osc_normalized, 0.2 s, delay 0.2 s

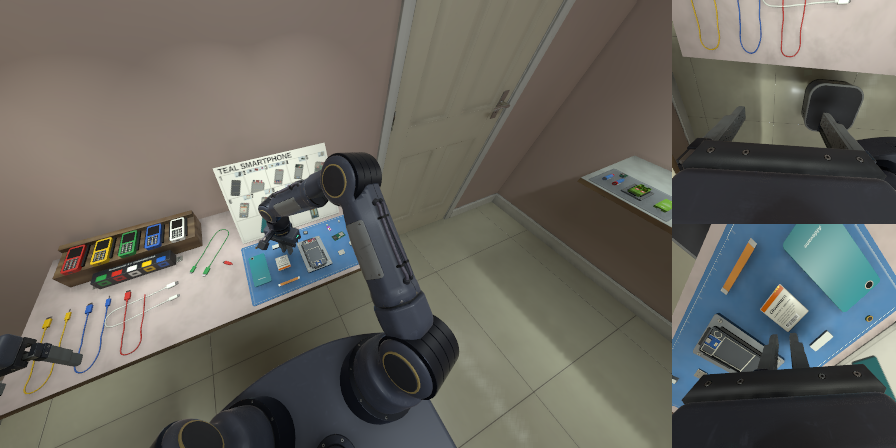R 534 -51 43, 0 -1 -100, 69 72 0, 16. L 324 470 225, 0 0 -100, 0 -100 0, 110. Base. Head -24 50. Camera 43 -30 736, 59 -26 -76, -40 -92 0

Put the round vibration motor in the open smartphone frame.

[0.188, 0.219, -0.028, 0.008, 0.004, -0.438, 0.71, 0.000, 0.000, 0.000, 0.000, 0.000, 0.000, -1.00, 0.000, 0.000, 0.000, 0.000, 0.000]
